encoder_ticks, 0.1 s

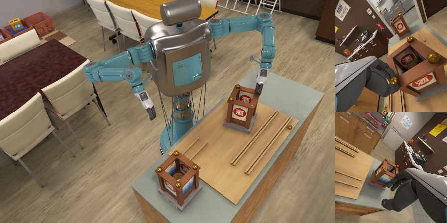R joints 111 89 -91 131 75 -74 44, 401 -360 1155, 0 1 -100, 100 0 0, 35, tips 15 22 124, 24 72 125, 7 71 125. L joints 98 75 -101 114 92 -47 -6, 450 297 1053, -1 0 -100, -74 67 1, 17, tips 16 -32 124, 24 -65 125, 7 -64 124. Torso joints 380. Base. Camera 1278 -567 2101, -65 22 -73, 42 90 -10
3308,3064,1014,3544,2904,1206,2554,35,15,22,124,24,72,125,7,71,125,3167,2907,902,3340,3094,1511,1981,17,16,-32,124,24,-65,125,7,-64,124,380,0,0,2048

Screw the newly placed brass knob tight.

3308,3064,1014,3543,2904,1206,2554,35,15,22,124,23,72,125,7,71,125,3132,2859,945,3220,3327,1427,1575,2,17,-46,120,23,-58,123,6,-58,123,380,0,0,2048
